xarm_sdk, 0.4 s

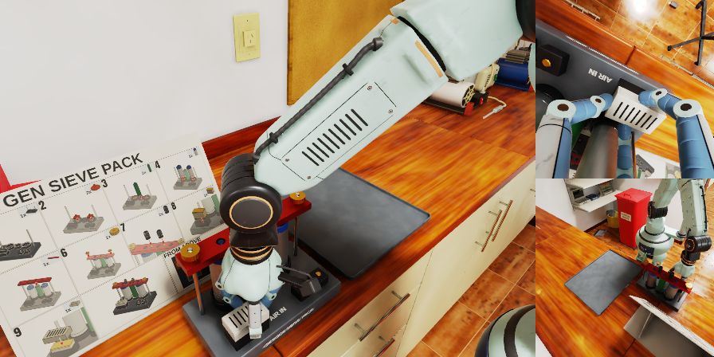R 374 335 82, 7 -2 -100, 12 99 -1, 37, tips 0 -24 145, 25 14 146, -23 13 145. Base. Camera 98 545 570, 62 -56 -55, -68 -73 -2
arm.set_servo_cartesian([374.1, 335.0, 82.3, -179.6, 4.0, 173.0])
arm.set_gripper_position(221)
arm.move_thumb(0.0, -24.4, 145.0)
arm.move_index(25.2, 13.5, 145.8)
arm.move_middle(-23.0, 12.8, 145.0)
base.move(0.0, 0.0, 0.0)

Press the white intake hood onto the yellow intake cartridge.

arm.set_servo_cartesian([374.1, 335.0, 82.5, -179.6, 4.0, 172.8])
arm.set_gripper_position(288)
arm.move_thumb(0.0, -31.8, 145.4)
arm.move_index(30.6, 16.6, 146.4)
arm.move_middle(-28.9, 16.1, 145.5)
base.move(-0.2, -0.1, 0.0)
